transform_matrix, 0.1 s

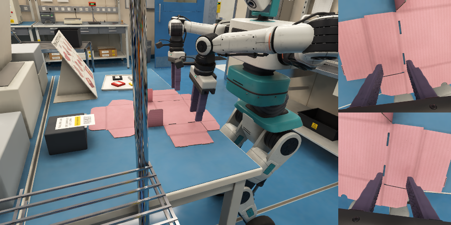R 394 -125 59, 2 16 -99, -7 -99 -16, 50. L 415 163 59, 0 -16 -99, -7 -99 15, 50. Base. Camera 746 837 431, -28 -85 -45, -95 30 3
right matrix: 0.998 -0.065 0.024 0.394 -0.068 -0.985 0.156 -0.125 0.014 -0.157 -0.988 0.059; gripper: 0.050
left matrix: 0.998 -0.065 0.000 0.415 -0.064 -0.986 -0.155 0.163 0.010 0.155 -0.988 0.059; gripper: 0.050
base: 0.000 0.000 0.000

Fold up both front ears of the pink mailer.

right matrix: 0.998 -0.067 0.007 0.343 -0.068 -0.994 0.084 -0.143 0.001 -0.084 -0.996 0.044
left matrix: 0.998 -0.064 -0.008 0.366 -0.065 -0.994 -0.086 0.187 -0.002 0.087 -0.996 0.043
